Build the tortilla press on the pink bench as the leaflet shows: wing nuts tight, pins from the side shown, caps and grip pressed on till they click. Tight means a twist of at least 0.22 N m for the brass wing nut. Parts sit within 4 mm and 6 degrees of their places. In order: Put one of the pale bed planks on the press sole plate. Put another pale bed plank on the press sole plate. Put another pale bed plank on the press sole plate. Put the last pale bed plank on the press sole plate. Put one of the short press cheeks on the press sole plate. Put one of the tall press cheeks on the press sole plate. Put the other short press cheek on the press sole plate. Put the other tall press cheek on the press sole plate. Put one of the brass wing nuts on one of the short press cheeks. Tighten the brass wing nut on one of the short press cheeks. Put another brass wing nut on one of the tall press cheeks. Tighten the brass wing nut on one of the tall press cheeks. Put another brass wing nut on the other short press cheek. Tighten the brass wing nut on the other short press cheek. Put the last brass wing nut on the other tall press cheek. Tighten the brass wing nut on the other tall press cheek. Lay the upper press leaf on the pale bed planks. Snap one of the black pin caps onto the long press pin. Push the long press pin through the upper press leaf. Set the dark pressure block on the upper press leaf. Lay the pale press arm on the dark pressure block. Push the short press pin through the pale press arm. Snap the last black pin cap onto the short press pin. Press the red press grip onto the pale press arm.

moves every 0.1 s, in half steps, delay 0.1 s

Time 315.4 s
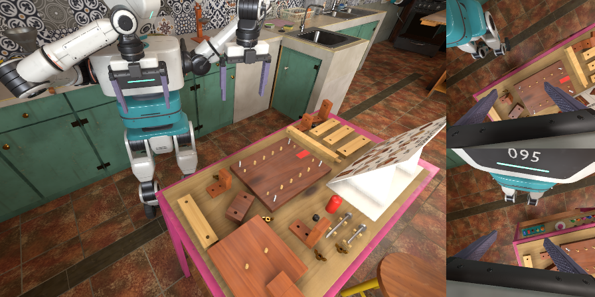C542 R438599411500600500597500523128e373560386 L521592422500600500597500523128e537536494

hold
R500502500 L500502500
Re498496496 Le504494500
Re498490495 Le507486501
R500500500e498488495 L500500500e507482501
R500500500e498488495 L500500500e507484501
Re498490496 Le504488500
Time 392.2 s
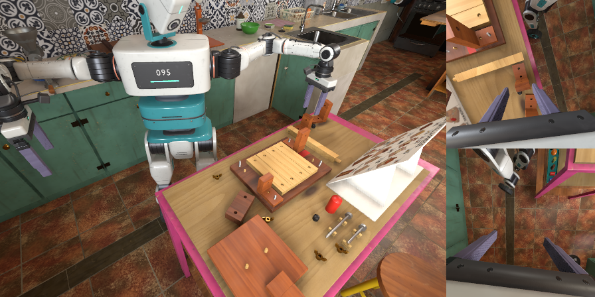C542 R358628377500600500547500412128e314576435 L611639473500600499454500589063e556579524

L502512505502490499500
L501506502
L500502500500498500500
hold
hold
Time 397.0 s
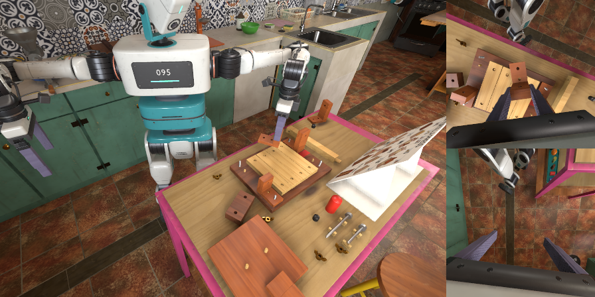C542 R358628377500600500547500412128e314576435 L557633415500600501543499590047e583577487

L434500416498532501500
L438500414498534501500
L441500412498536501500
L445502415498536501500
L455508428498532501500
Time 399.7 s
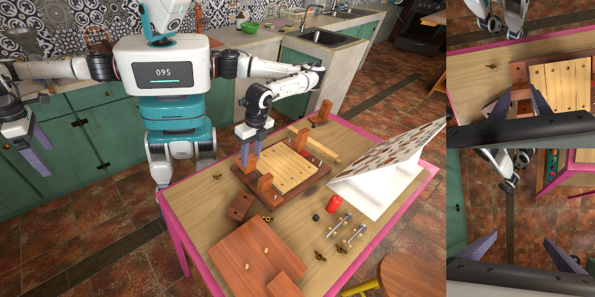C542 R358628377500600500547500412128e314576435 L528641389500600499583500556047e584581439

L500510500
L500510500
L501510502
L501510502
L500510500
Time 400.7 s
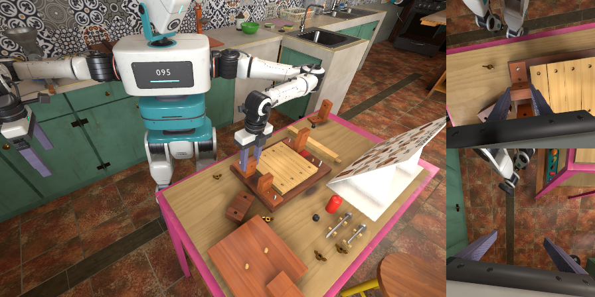C542 R358628377500600500547500412128e314576435 L529647388500600499583500556047e584583440

L500506500
L500502500
hold
hold
L500502500499500498512
hold
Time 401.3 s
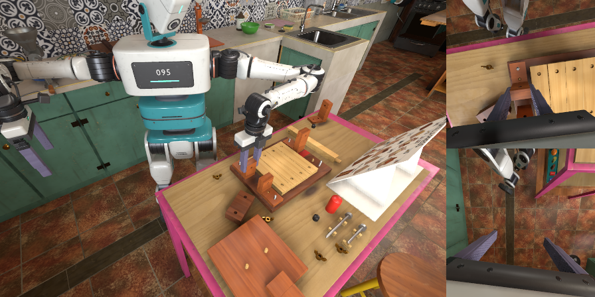C542 R358628377500600500547500412128e314576435 L529648389500600500583500556047e584583440

hold
L500502500
hold
hold
hold
hold
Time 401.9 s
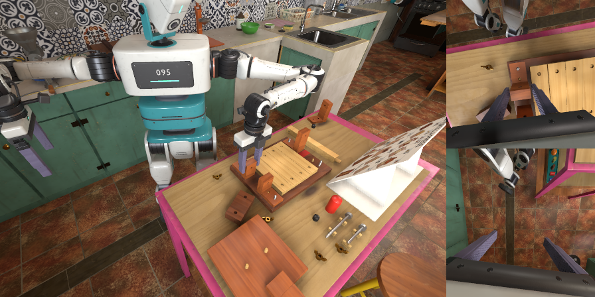C542 R358628377500600500547500412128e314576435 L528648389501600499583500556059e584583440

L500478500
L501456502500500500481
L505448506
L515452513500502500500
L539466533501504502500
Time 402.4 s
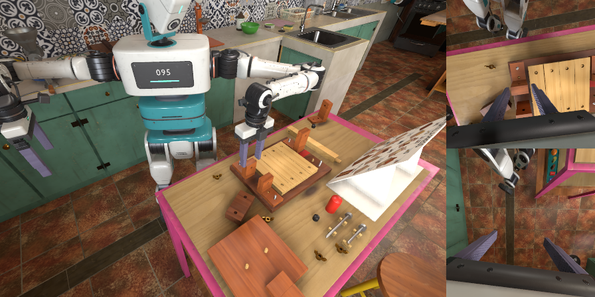C542 R358628377500600500547500412128e314576435 L529639389501600499583500556059e584581440

L561480554501504502500
L571488567500506500500
L575494570502506499500
L577498571502506499500
L580498572502506499500
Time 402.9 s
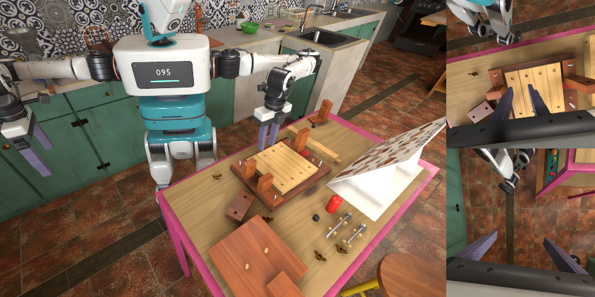C542 R358628377500600500547500412128e314576435 L547635405500600499586501552040e587578466

L580498572502506499500e474498614
L577498571502506499500e467504602
L577498571501506497500
L578496572501506497500
L578496572502506499500
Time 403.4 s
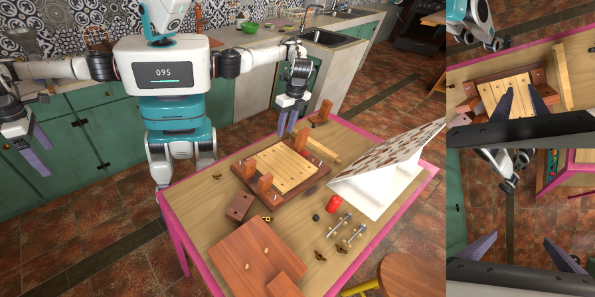C542 R358628377500600500547500412128e314576435 L569634425500600499588501547040e579577497

L576498573502506499500e456502563
L576498573502506499500e459510555
L576498573501506497500
L578498572501506497500
L576498573502506499500
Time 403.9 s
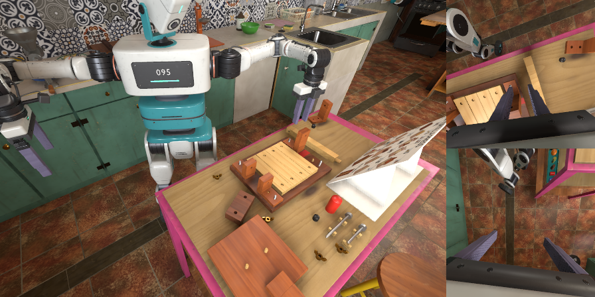C542 R358628377500600500547500412128e314576435 L590634445500600499591501542040e567578515

L576498573502506499500
L576498573501506497500e483506516
L576496573501506497500
L576496573
L578496572501506497500
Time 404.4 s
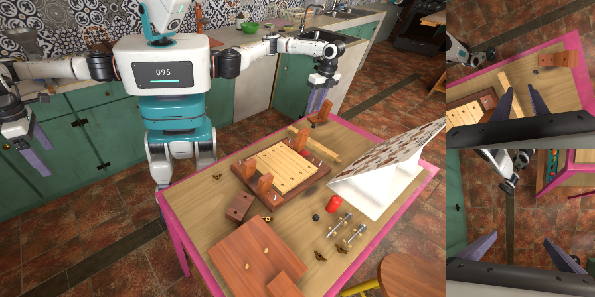C542 R358628377500600500547500412128e314576435 L611633466499600499593501537040e561578521

L577498571501508497500
L577498571502506499500
L575496570502506499500
L566496560
L555498550501504497500
